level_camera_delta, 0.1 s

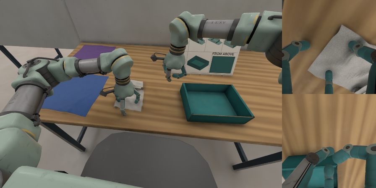R 144 379 427, 0 100 0, 62 0 79, 9, tips 0 4 146, 14 8 113, -14 8 111. L -74 462 333, 0 100 -6, -81 4 58, 88, tips 0 52 146, 45 -26 147, -45 -26 147. Base. Head 9 49. Camera 1279, 0 75 66, 100 0 0

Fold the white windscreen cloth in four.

R500500500500500500501t500497500i502502496m497502498 L499503500499500501501t500499501i500500500m497502501 B500500500 E501500
